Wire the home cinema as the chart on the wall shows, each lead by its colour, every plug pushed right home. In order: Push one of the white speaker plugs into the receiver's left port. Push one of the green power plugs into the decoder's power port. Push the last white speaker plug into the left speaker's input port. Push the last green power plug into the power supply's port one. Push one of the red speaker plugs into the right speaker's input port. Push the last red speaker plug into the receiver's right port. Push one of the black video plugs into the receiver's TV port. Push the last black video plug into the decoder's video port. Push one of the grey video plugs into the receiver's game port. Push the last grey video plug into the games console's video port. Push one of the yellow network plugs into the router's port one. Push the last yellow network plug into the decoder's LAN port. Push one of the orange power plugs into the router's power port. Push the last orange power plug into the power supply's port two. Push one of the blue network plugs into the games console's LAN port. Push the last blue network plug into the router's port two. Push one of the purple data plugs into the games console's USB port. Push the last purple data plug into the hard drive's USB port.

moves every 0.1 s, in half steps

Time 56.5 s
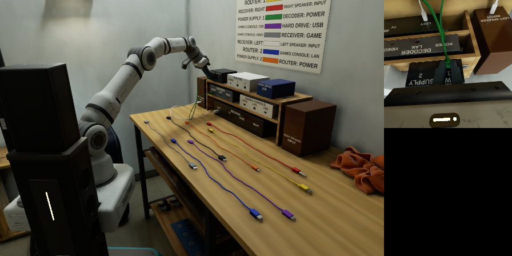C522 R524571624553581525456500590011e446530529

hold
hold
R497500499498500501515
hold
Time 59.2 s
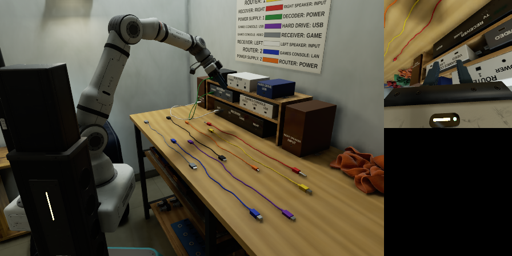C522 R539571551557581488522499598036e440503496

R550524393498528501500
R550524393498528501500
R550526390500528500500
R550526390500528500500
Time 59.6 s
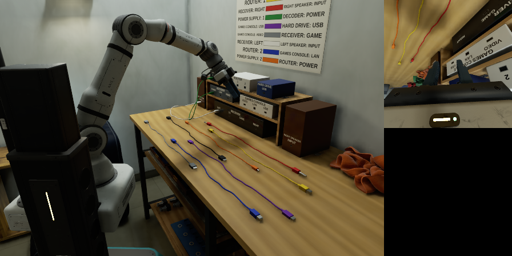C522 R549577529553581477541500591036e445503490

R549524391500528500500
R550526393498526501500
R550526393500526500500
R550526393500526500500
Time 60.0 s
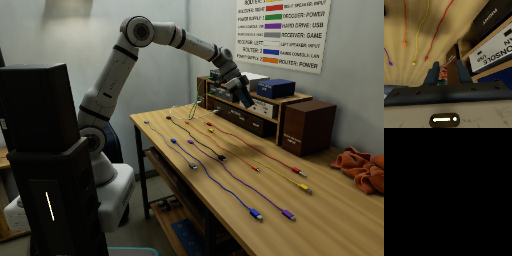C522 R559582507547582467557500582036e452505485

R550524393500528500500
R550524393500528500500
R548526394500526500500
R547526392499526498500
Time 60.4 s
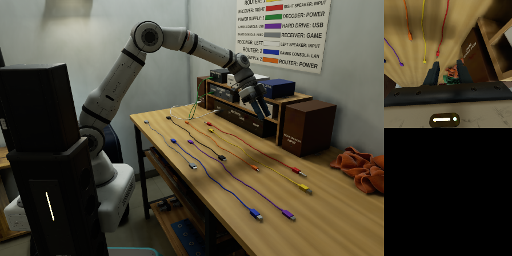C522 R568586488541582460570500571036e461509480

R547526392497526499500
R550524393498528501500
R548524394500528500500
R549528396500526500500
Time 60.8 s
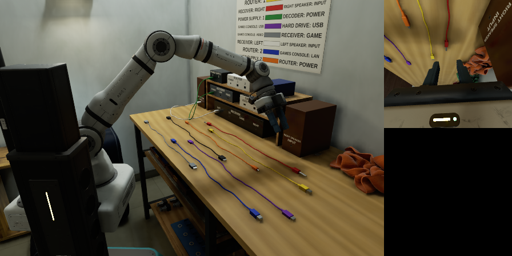C522 R578592466532582453583500556036e472516474

R543538403500524500500
R539550416500520500500
R523558446499514498500
R511558477
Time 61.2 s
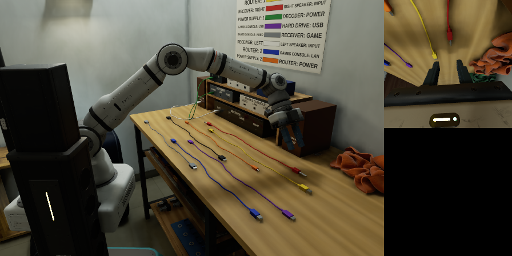C522 R585603448525582448590500543036e482526469

R501548497
R500534500
R500520500
R501512502
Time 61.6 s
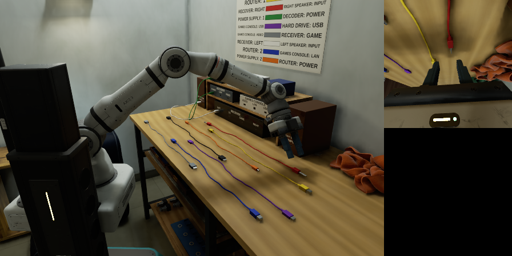C522 R585609448525582448590500544036e484528469

hold
hold
hold
R507534505500498500495
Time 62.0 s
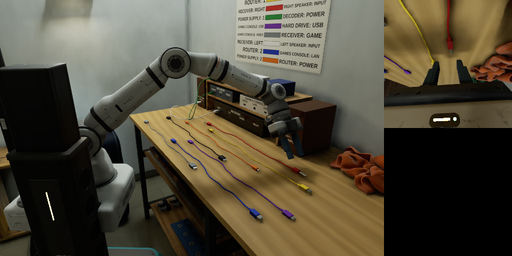C522 R586610448525582448590500544036e484528469

R512564510500494500500
R512570510
R504544504
R501524502
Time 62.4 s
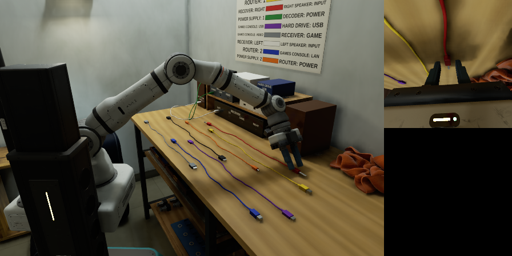C522 R587621450527582449589500546031e488534470

R500516500
hold
hold
R500498500500500500469
hold
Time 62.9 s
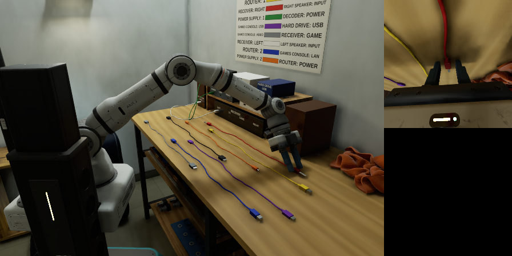C522 R587623450527582449589500546031e488535470

hold
hold
hold
hold
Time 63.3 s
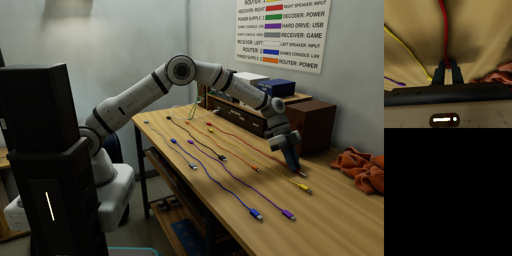C522 R587623450527582449589500546013e488535470

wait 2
R494476501500498500500
R488454504500494500500
R483450511500482500500
R483468515500470500500
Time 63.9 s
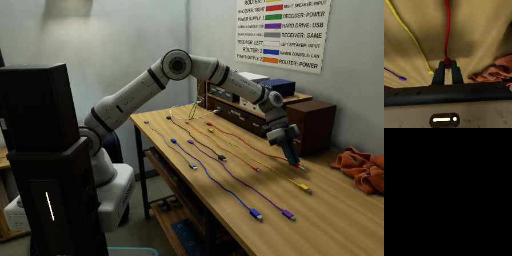C522 R585616451530582450586500551013e484529469

R485482519500462500500
R485488519500460500500
R484494521501460502500
R484494521501460502500
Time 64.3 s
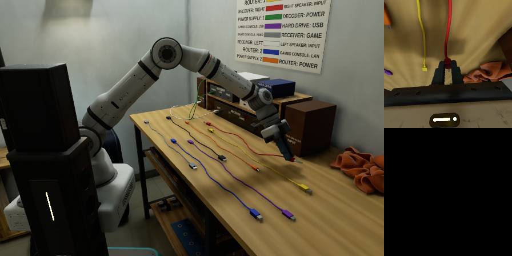C522 R582614455542582460569500572013e477520468

R484494521500460500500
R483494520500460500500
R484494521500458500500
R484492521500458500500
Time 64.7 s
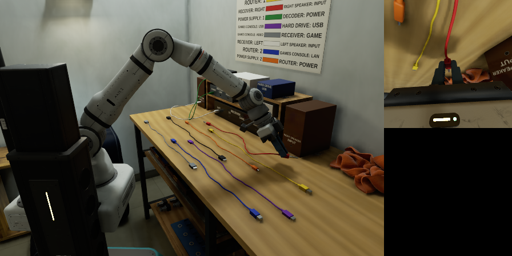C522 R579613459551582474545500589013e471514466

R484494521500460500500
R483492520500462500500
R487494518502468499500
R489496514502474499500
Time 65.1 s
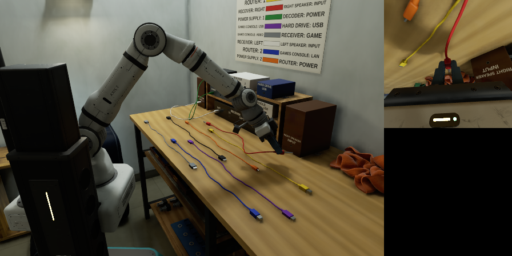C522 R576611463557582488520500598013e466510464

R490498512500478500500
R491496509500480500500
R489496510500480500500
R492498511500480500500
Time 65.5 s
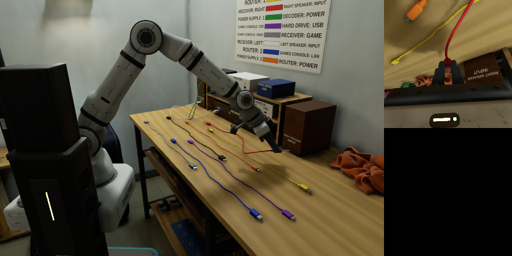C522 R574611465558581497506500600013e464508463

R491498513500480500500
R490496512500480500500
R490496512500480500500
R490496512500478500500
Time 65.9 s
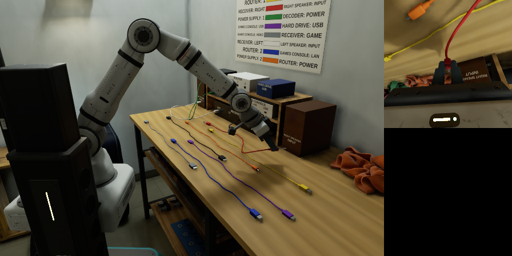C522 R572610467558581504493500600013e463507462

R490498512498478501500
R490496512498478501500
R486496516500472500500
R488500521500464500500
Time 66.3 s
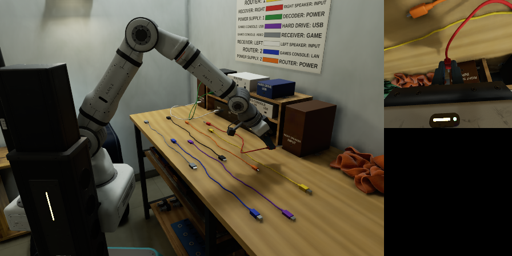C522 R570609470556582512478500598013e461506460

R506512530500466500500
R529526537500472500500
R545534536500482500500
R545530527
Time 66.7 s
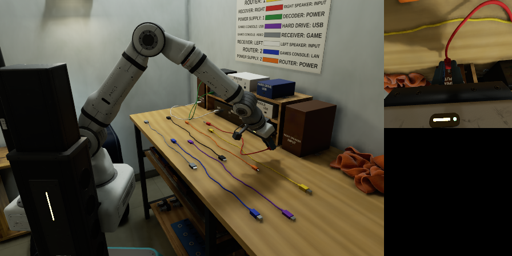C522 R574614477552582525457500590013e468511461

R536518518
R526508512
R515502508
R506502504
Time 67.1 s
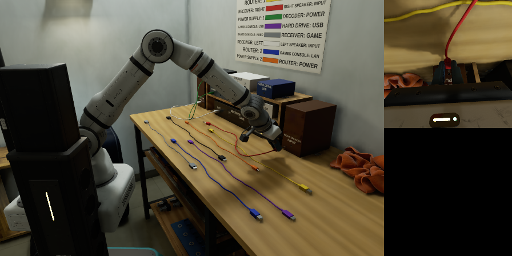C522 R580617480552582525456500590013e473515462

R503500501
hold
hold
hold
R512498505
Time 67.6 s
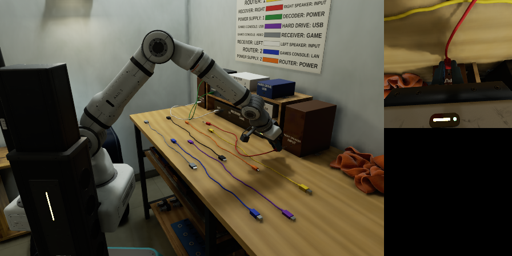C522 R580617480552582525456500590013e473515462

R522498509
R528498511
R522498509
R521498510
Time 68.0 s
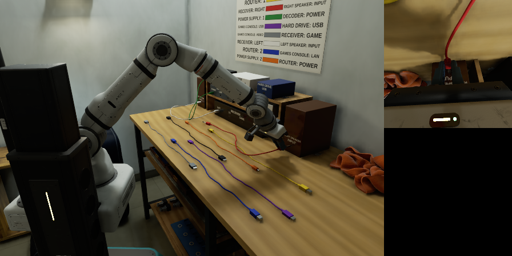C522 R585616482552582525456500590013e476518463

R518500509
R512500505
hold
hold
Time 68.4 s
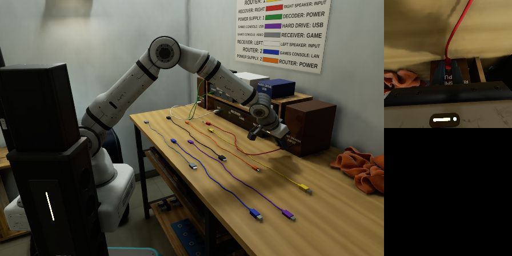C522 R587616483552582525456500590013e477520464

R512498505
R524500513
R535500516
R535502516
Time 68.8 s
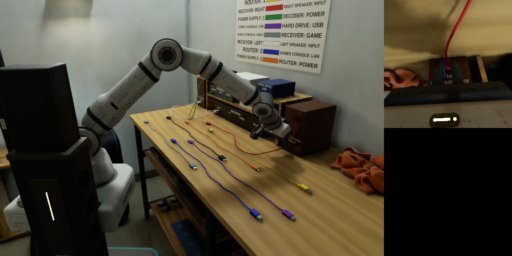C522 R590616484551582525456500590013e479522464

R529502513
hold
hold
R505500502
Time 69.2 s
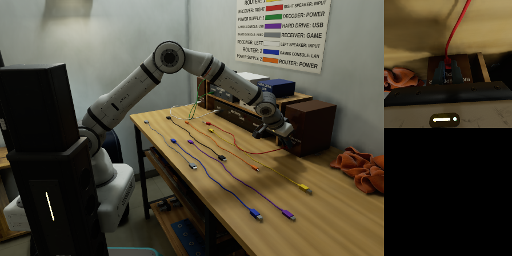C522 R592616485551582525456500590013e481524465

R499500498
R496500497
hold
hold
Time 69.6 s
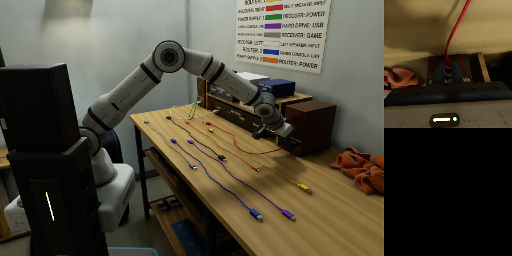C522 R592617485552581525456500590013e480523465

R499500498500500500515
R500500500
hold
hold
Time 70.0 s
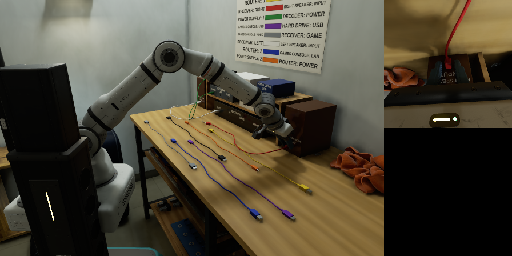C522 R592617485552581525456500590028e480523465

hold
R486478494500500500507
R471458486500496500508
R448440477500484500500
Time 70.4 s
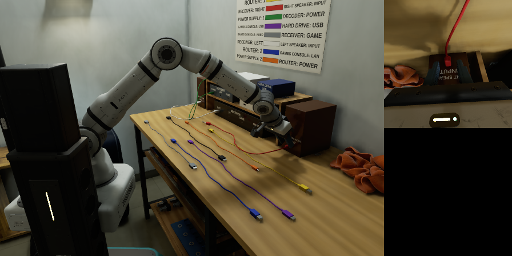C522 R590614485552581525456500590036e477520464

R435442477501470502500
R429450493501462502500
R432466516500458500500
R437486544500458500500
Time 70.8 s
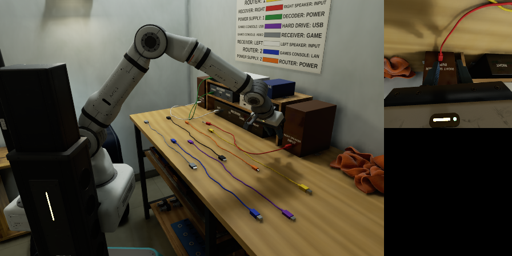C522 R576603483544581537435500576036e468511460

R443496566500458500500
R446502580499458503500
R448506588499458503500
R448508588500458500500
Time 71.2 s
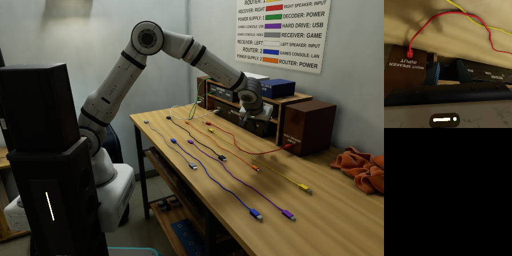C522 R565603498531582548416500554036e465509464

R448508588500458500500
R448508588500458500500
R448508588501458502500
R447508587501458502500
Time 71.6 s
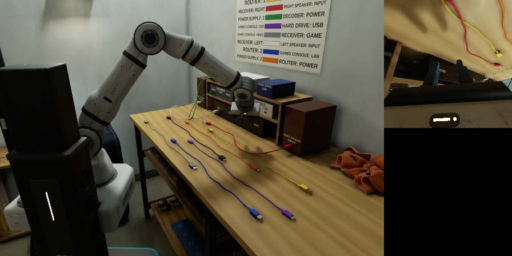C522 R554604516516582555404500527036e465510470

R447506587500458500500
R447506587500458500500
R447508587500458500500
R448508584500458500500
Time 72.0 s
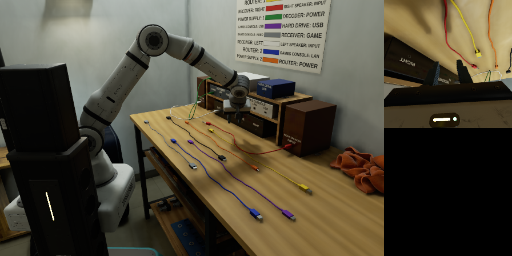C522 R543606533499582557400500498036e466512477

R448506584502458499500
R448506584501460502500
R448508584501460502500
R448508584500458500500
